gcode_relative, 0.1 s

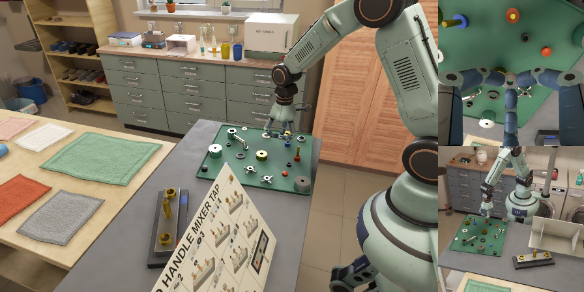R 393 -220 123, 0 -1 -100, 6 100 -1, 17, tips 0 -17 132, 14 8 132, -14 8 132. Base. Camera 262 685 738, 32 -75 -59, -93 -36 -5

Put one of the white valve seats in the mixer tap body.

G91 G1 X14.7 Y22.9 Z5.9 A0.0 B0.0 C2.4 S2.7
